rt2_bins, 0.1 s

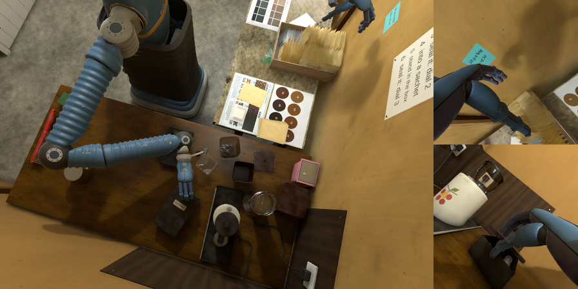R 484 -761 810, 25 -69 -68, 23 -64 74, 44, tips 15 12 144, 23 71 142, 6 71 142, -11 72 138. L 874 -13 1158, 0 0 -100, -100 0 0, 116, tips 15 27 139, 23 -111 142, 6 -111 142, -11 -112 137. Camera 600 -772 1982, -5 22 -97, 96 28 1

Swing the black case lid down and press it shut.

0 128 128 127 127 128 128 160 128 128 128 128 128 128 128 128 128 128 128 128 128 128 128 128 128 128 0 128 128 128 128 128 128 128 128 128 128 128 128
